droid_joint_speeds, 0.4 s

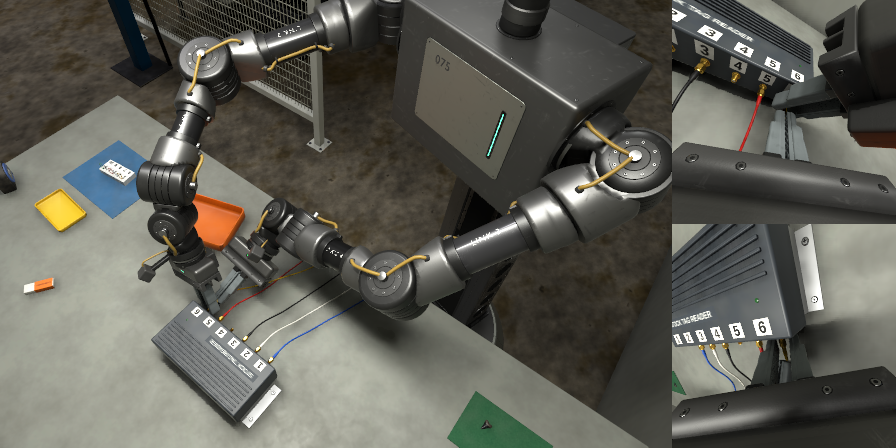R joints 82 22 -106 68 -48 14 -54, 633 -121 896, 7 44 -89, 25 -88 -41, 15. L joints 58 -14 -99 65 -10 -86 -49, 604 -125 899, 87 13 -48, 28 -93 26, 2. Torso joints 806. Base. Camera 668 384 1786, -34 -48 -81, -82 58 0

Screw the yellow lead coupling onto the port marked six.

[0.22, -0.84, -0.50, -0.13, -0.81, -0.80, 0.52, 0.87, 0.00, -0.02, 0.00, -0.03, 0.00, 0.01, 0.00, 1.00, 0.000, 0.000, 0.000, 0.000]
